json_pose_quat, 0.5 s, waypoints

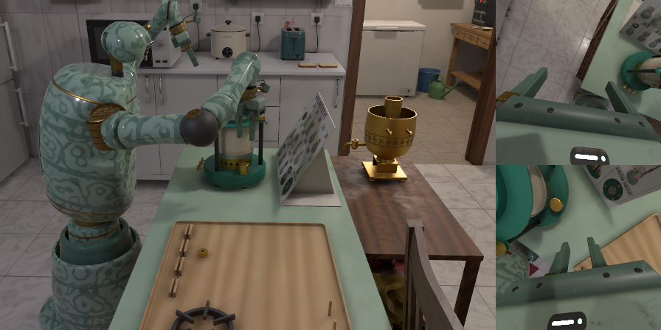R 521 -211 221, 1 1 -100, 76 -65 0, 34. L 415 342 346, 42 0 -91, -1 -100 0, 110. Base. Camera 272 -1500 705, 18 90 -41, 98 -19 1
{"right": {"position": [0.521, -0.211, 0.221], "rotation": [0.001, -0.910, -0.415, -0.005], "gripper": 0.034}, "left": {"position": [0.415, 0.342, 0.346], "rotation": [0.001, 0.976, -0.005, 0.216], "gripper": 0.110}, "base": [0.000, 0.000, 0.000]}

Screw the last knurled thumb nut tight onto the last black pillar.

{"right": {"position": [0.441, -0.354, 0.143], "rotation": [-0.002, -0.743, -0.669, 0.000]}, "left": {"rotation": [0.000, 0.976, -0.005, 0.216]}}
